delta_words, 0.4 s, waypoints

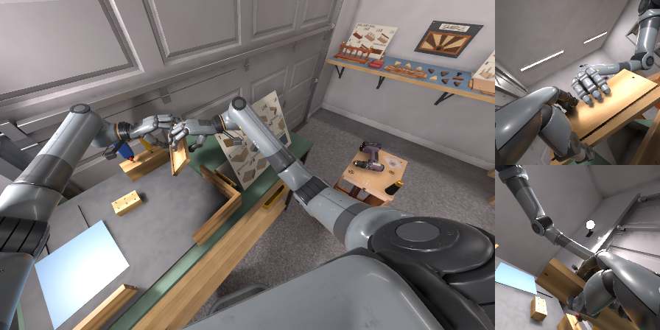R -224 385 414, -68 70 -23, -64 -71 -27, 25, tips 17 28 123, 25 68 124, 6 71 124, -15 71 121. L -270 393 478, 67 70 24, -67 71 -23, 78, tips 16 -3 124, 28 -97 125, 6 -98 125, -17 -98 121. Base. Camera 636, 0 75 66, 100 0 0

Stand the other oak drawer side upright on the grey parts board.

R right 0 tipaway 0 close 1t500501500i500497500m500495501r500495500 L up 1 tipaway 0 close 15t505445486i497531500m500513501r500511501
